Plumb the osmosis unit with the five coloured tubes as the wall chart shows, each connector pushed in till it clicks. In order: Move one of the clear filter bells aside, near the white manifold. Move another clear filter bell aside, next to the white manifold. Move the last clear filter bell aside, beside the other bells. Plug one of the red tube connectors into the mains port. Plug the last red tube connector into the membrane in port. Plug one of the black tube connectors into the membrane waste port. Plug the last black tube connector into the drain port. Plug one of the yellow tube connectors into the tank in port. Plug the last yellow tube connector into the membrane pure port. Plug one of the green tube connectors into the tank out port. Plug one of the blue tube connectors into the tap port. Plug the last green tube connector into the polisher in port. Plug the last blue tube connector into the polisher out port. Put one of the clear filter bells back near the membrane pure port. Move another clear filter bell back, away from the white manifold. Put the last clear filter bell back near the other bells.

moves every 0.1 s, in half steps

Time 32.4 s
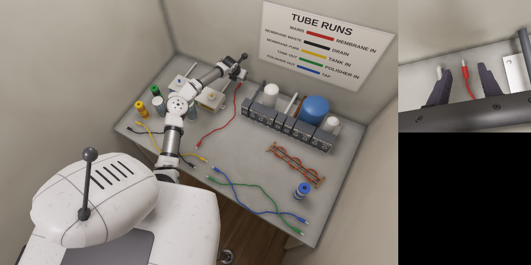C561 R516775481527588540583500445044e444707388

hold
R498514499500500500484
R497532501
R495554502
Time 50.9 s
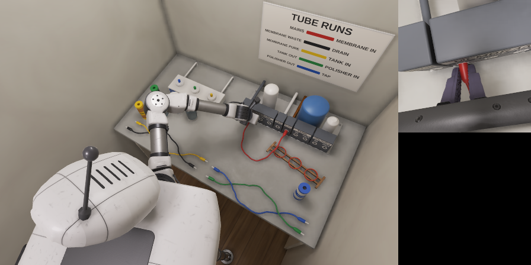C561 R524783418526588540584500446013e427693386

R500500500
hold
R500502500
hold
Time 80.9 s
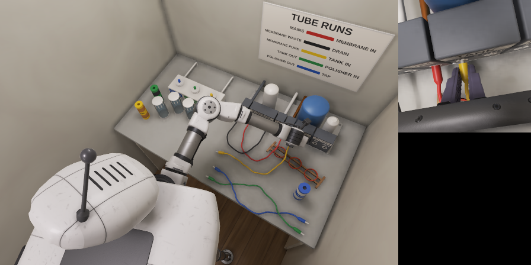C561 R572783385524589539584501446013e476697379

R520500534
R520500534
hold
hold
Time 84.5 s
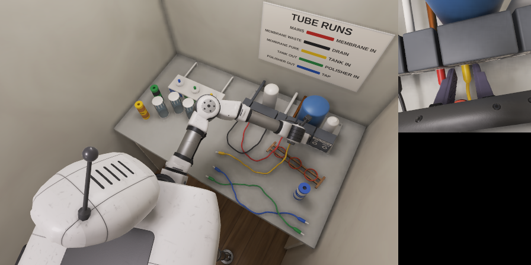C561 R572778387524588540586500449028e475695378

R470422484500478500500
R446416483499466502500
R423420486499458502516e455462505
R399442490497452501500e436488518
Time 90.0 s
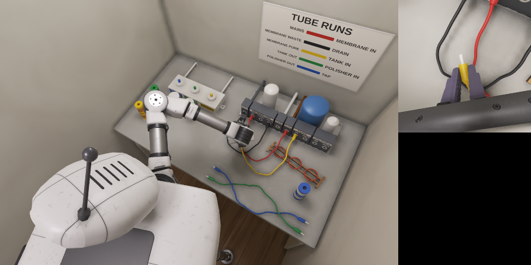C561 R508777388499591540600501502013e427691386

R577506543500570500500
R576512549501568498500
R568520552499560497500
R557524549498548499500
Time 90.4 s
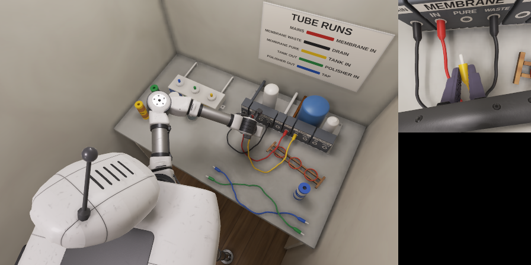C561 R524780398517592537590501457013e429694386

R540522541500534500500
R524520529501520498500
R510512516501508498500
hold
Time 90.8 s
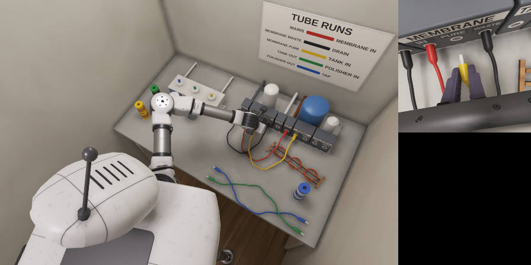C561 R529783403522591534584500446013e431697387

hold
hold
hold
R507500512499502502500
R512500526
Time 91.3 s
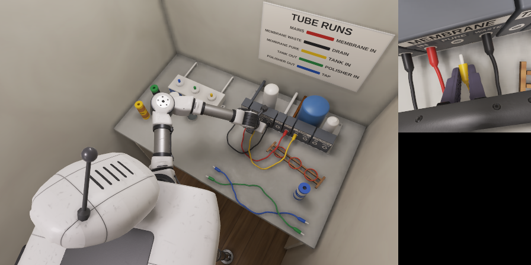C561 R530783405521592534584501445013e432698387

R514500527
R512498521
R511498519
R509500518
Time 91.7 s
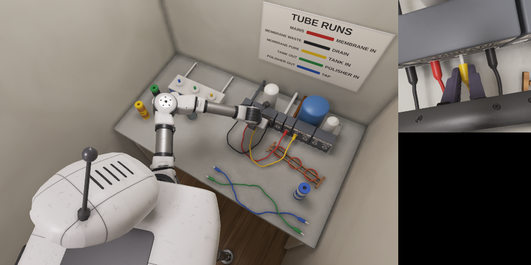C561 R532783410521592534584501445013e434699388

R510500516501500498500
R511500519
R513500524504500497500
R515502525
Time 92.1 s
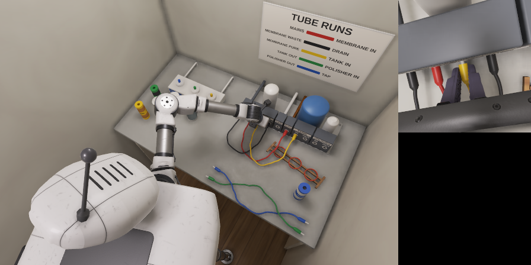C561 R533783411521592533584500445013e435699388

R516502527
R518502533506500496500
R518502533
hold
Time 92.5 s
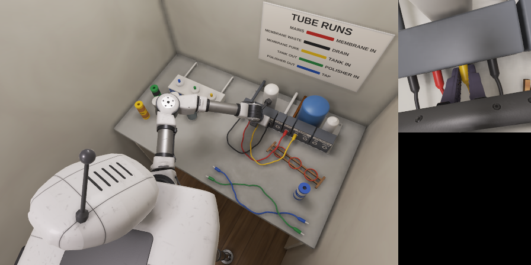C561 R534783412521592533584501445013e437700388

hold
R509502518504500495500
R506500512
R501500503502500496500
R497500496500500500500
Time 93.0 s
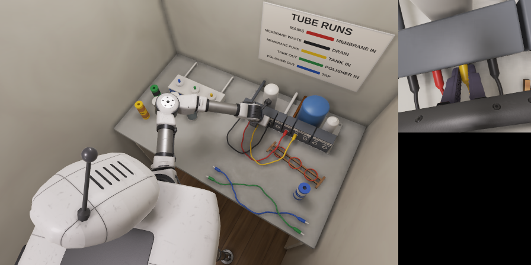C561 R534783412522592533584500445013e436700388

R495500496
hold
hold
R499500497500500500515
R500500500
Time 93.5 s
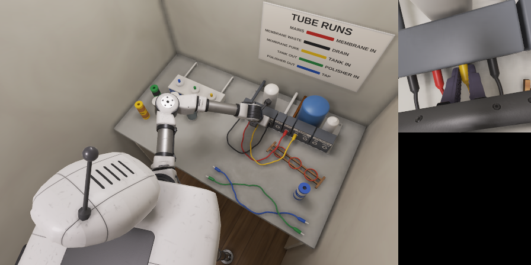C561 R534783412522591534584500445013e436700388

R500500500
hold
hold
hold
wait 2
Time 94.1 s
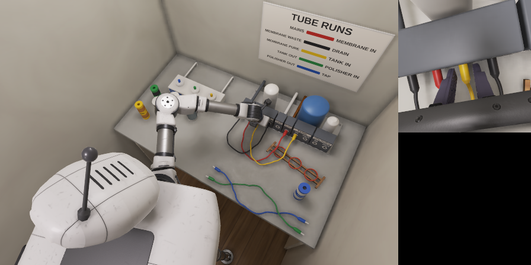C561 R534783412522592534584500445028e436700388

R497488492500506500500
R494472480500512500500
R495458454500522500500e477466493
R501454428498532499516e476460491
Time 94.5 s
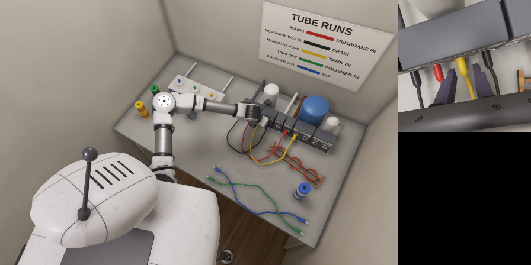C561 R533778407525592532579500438028e433696387

R510464403501538498500
R520480383501542498500
R529492374501542498500
R531502373501540498500
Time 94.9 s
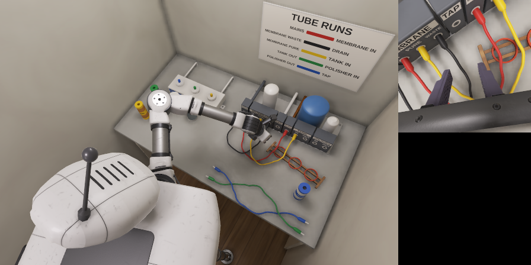C561 R536773384534591524557500418044e432691386

R531506373501538498500
R531506373499538497500
R531504373499538497500e550502502
R530504375499540497500e561502498
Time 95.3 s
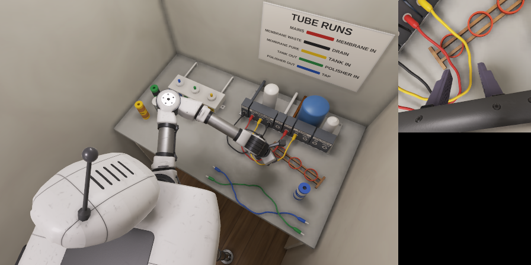C561 R542774357541590514532500405044e441692386

R529504374499540497500
R529506372499538497500
R529506372502538496500
R529506372500538496500e585512485
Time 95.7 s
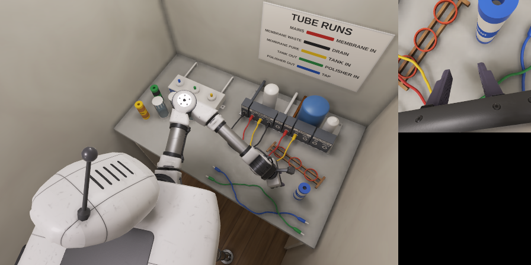C561 R548775330545589502504500400044e457695385

R529504374499538497500
R529504374499540497500
R529506374499542497500
R527508378499542497500e586514463
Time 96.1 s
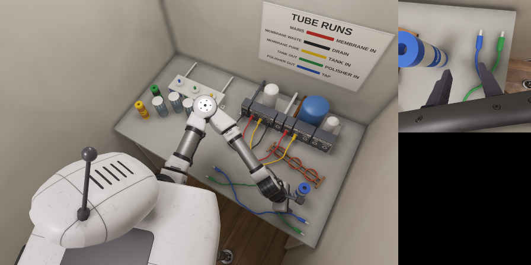C561 R554776302545588488474500403044e476698379

R522512393499544497500e573510464
R517516413498546499500
R510516447498540499500
R503514475498530499500
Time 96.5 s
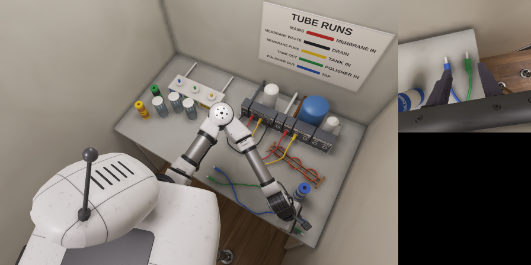C561 R557779284540588474445500416044e488700372

R500508491498516499500
hold
hold
hold
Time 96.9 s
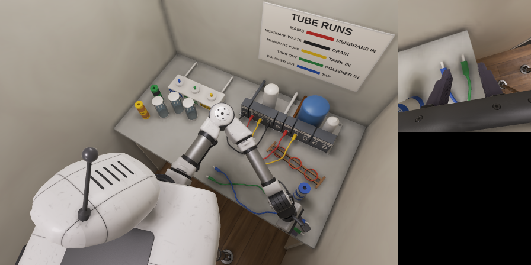C561 R557780283538588471440500420044e488701372

R502512501501500503484
R504524500504500506500
R508536497506500507500
R508542497506498507500
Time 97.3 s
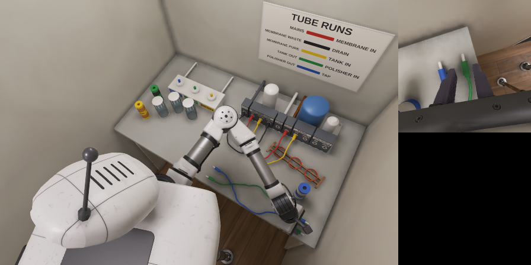C561 R558786282535590473440500420028e491703370

R505538498
R503532499503500504500
R503526499
R500522500
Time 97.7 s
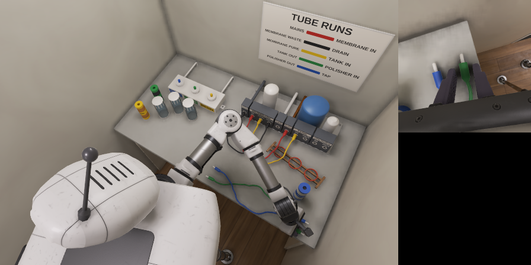C561 R559793282533591475440500420028e494707368

R500514500
Re504494497
hold
R500500500500500500472
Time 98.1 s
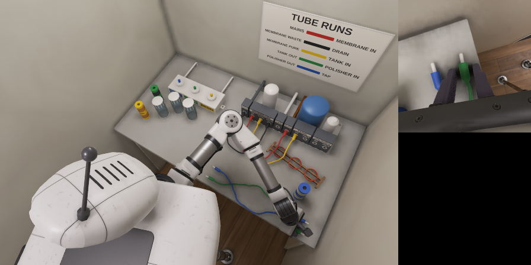C561 R559794282533591475440500420028e495707368

hold
hold
hold
hold
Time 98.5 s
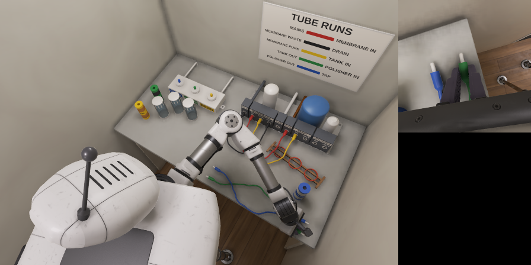C561 R559794282533591475440500420014e495707368

hold
hold
hold
R501482503500496500500
R503460504500494500500
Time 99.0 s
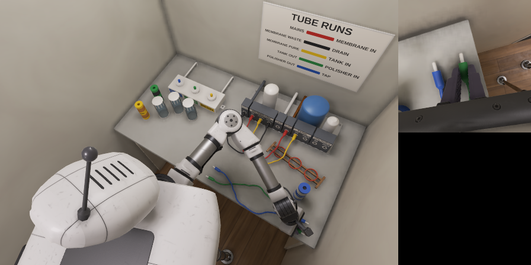C561 R559791282534591475441500419013e494706368

R502430505500490500500
R503406512500484500500
R504388524500478500500
R508386539501470498500
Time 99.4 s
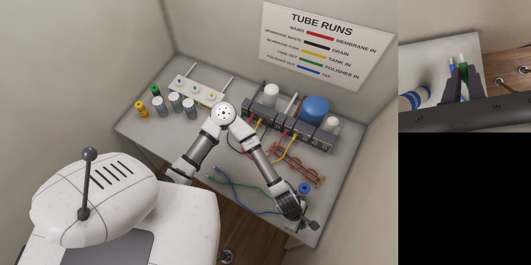C561 R560771286537591480453500412013e490695370

R513402566501460498500
R516424592499450497500e446446516
R519458615499444497500e445462518
R520486627499442497500
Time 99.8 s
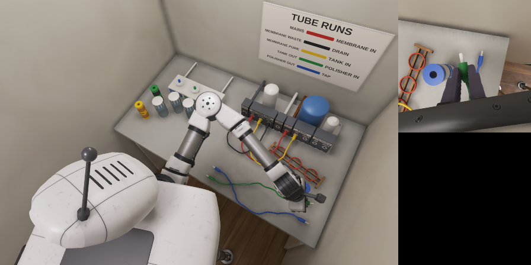C561 R564757306543590495488500401013e479684373

R520506631502442496500
R518516630502442496500
R516526629502440496500
R514536629502440496500
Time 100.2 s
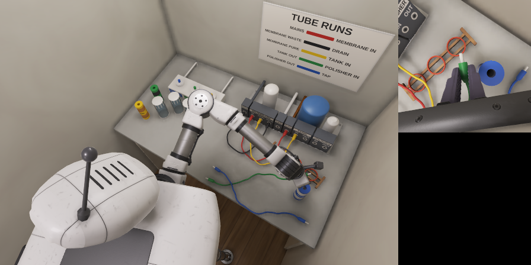C561 R568761334544589514531500405013e472685377

R514542624504442497500
R516548620504444497500e510524502
R519552611504446497500e518526500
R521556601504450497500
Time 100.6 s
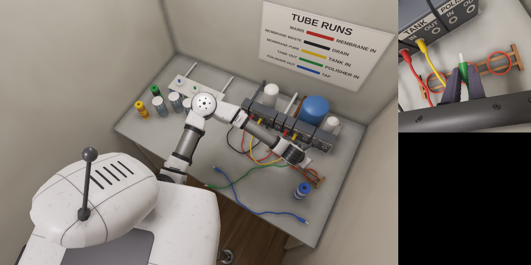C561 R572772359536588532566500425013e473690378

R523558586503456499500
R522556570500462500500
R519546549500474500500
R515532529503484499500
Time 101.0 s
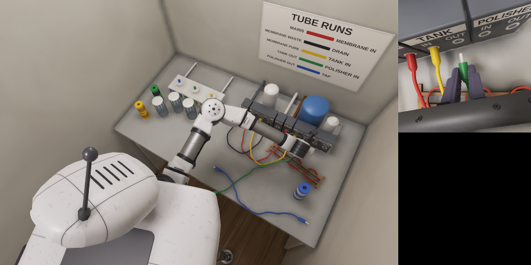C561 R577782373527588540583500444013e480699377

R509516513503492499500
hold
R500500500
hold
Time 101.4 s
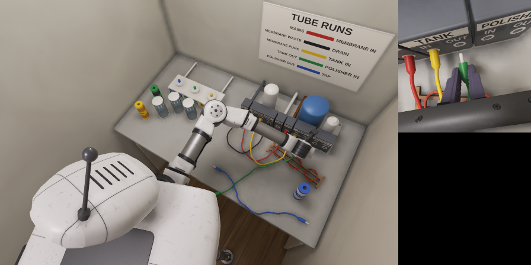C561 R577784374527587541584500445013e481701376

R502500501
R506498505497498501500
R510498511495498502500
R512498517495498502500
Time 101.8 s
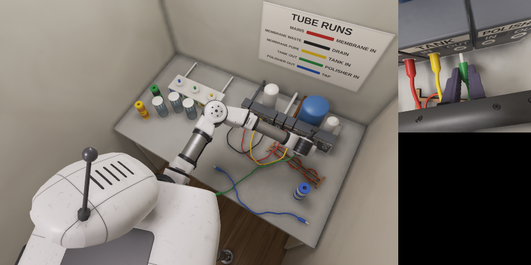C561 R579783375525588539584500446013e482701376

R510498516
R509498513
R509500513
R510500516503500499500
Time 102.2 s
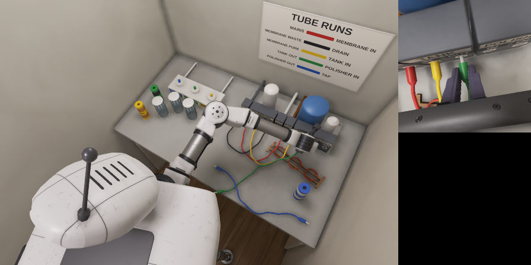C561 R581783378525589539585500447013e483702376

R511500519
R514500522504500497500
R514500522
R516500527506500496500
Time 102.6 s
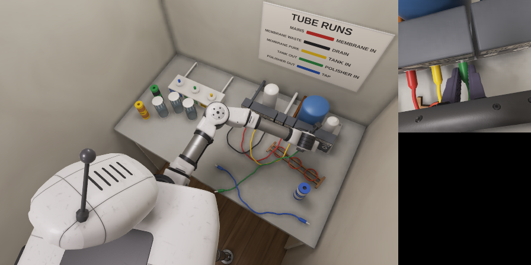C561 R581783379524589539585500447013e483703375

R519500531
R517500530
hold
hold
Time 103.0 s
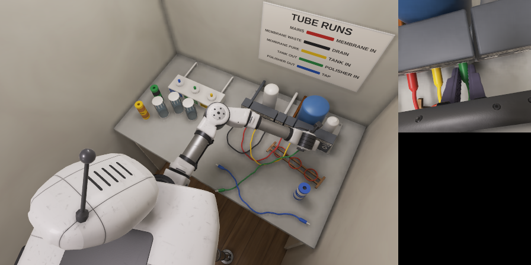C561 R582783380524589539585501447013e484703375

R509500518504500495500
R506500512502500496500
R501500503
R497498496501500498500
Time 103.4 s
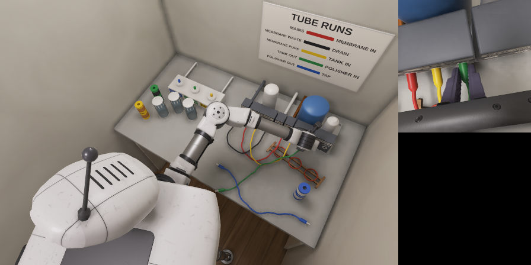C561 R582783380525589539585500447013e483703376

R495498496500500500500
hold
hold
R499500497499500502515
R500500500
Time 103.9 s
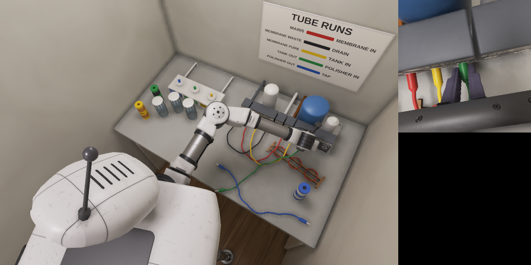C561 R582783380525589539584500446015e483703376

R502500501
hold
R500502500
hold
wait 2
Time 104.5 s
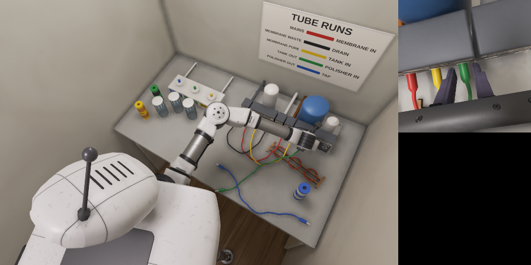C561 R582783380524589539584500447028e483703375

R497484496500502500500
R495466491500508500500
R493442481501514498500
R490424469500522500500
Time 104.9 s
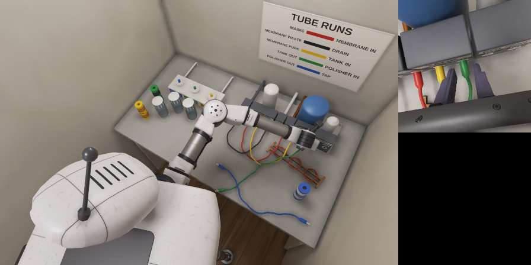C561 R581777378527589538581500442028e481699376

R486416449500530500500
R486418427498538499516e465442503
R483438406498546499500
R481462389500550500500
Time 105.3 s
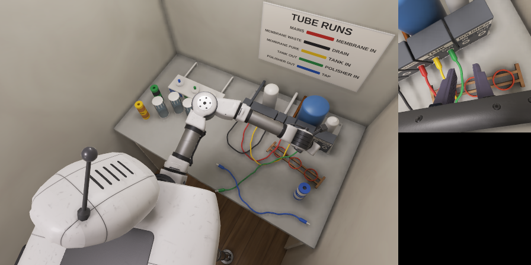C561 R578760363537588529563500422028e474688378

R483484381500550500500
R484494380500548500500
R483498377501548498500
R481500376499550497500
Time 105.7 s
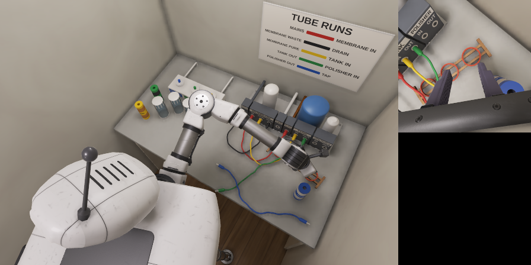C561 R573758338545588515531500405044e473686377

R481500376498550499500
R480502378498550499500
R480510378500552500500e531504486
R480520382500552500500e535512486
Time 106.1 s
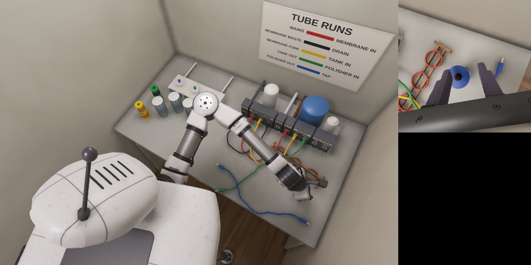C561 R568759312548588497494500400044e477687375

R483540397498552499500e533526491
R485562420498550499500e531546495
R489574448498544499500e522552500
R492576470498536499500
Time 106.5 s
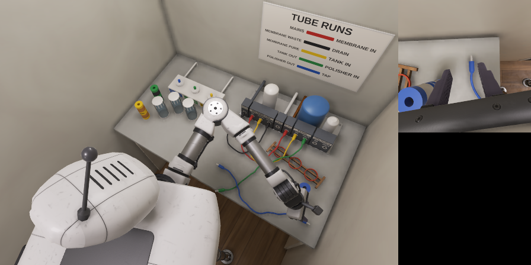C561 R565770294544587480459500409044e484695374

R497562488500524500500
R498544495500514500500
R501522498500508500500
R500506500
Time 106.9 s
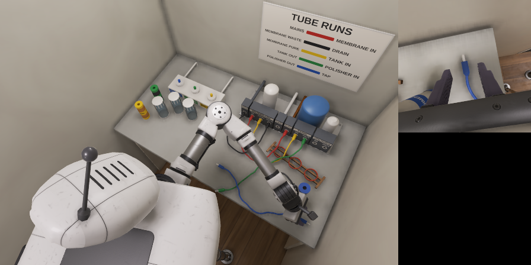C561 R565780292542587474448500415044e486701374

hold
hold
R504518500499498502484
R508538497
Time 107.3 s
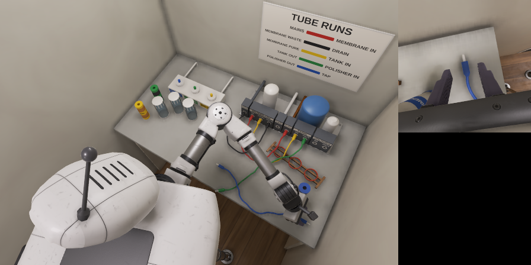C561 R565783292541587474448499415044e486702374

R509548495
R506546496
R505540498
R503532499
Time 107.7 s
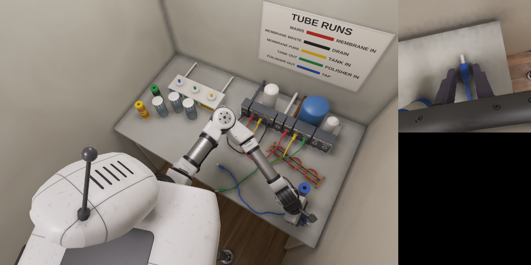C561 R567792292541587474448499415028e489709373

R500520500
hold
hold
R500500500500500500472
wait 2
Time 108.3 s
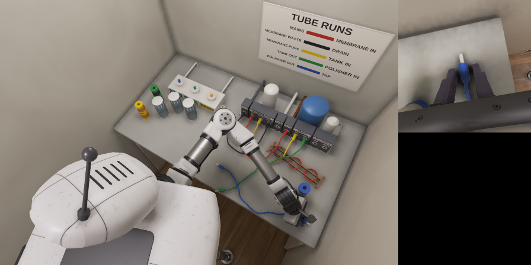C561 R567794292541587474448499415028e489711372

hold
hold
hold
hold
hold
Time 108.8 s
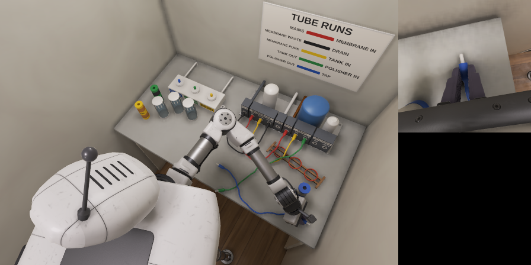C561 R567794292541587474448499415013e489711372

R498484504500496500500e497484501
R495468511500490500500
R486448524502480501500
R475438539502472501500
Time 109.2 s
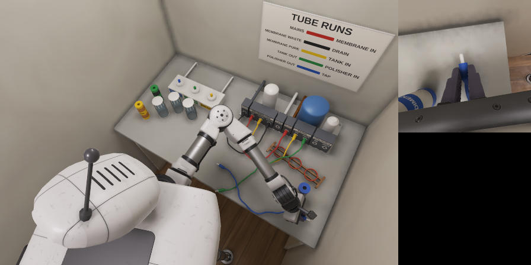C561 R565786295543588479457500410013e486706374

R459444563500462500500
R446456585500454500500
R436476598500452500500
R432490601502454501500e406486535
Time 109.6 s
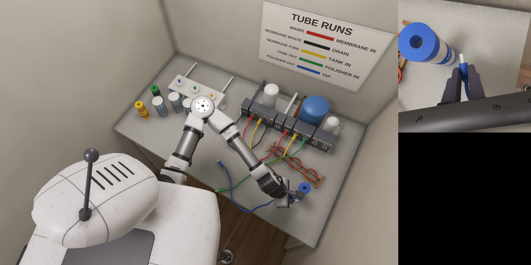C561 R553778314548587494489500401013e470700381

R434500602502456501500e407490529
R439502606500454500500e406492522
R448502610500452500500e411494515
R459498615502452501500e420494511
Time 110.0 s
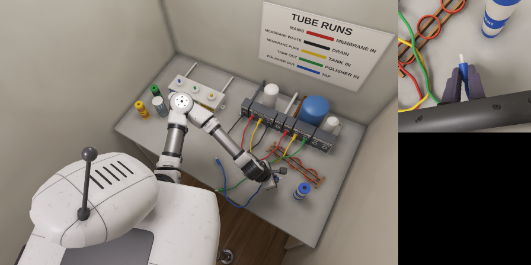C561 R541778337547587511523500403013e450699387

R474498620502454501500e436496505
R490498624502454501500e454496503
R504498623500454500500e476498500
R513500621500454500500e491502500
